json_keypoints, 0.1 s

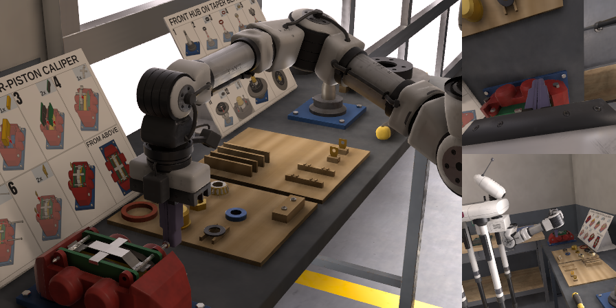R 594 293 978, -1 0 -100, -99 -10 1, 0. Base. Camera -45 1046 1536, 53 -75 -40, -82 -58 0
{"arm": {"points": [594.8, 292.9, 1097.8, 604.0, 294.1, 977.8, 584.1, 292.1, 977.9]}, "base": [0.0, 0.0, 0.000]}

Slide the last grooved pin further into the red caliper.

{}
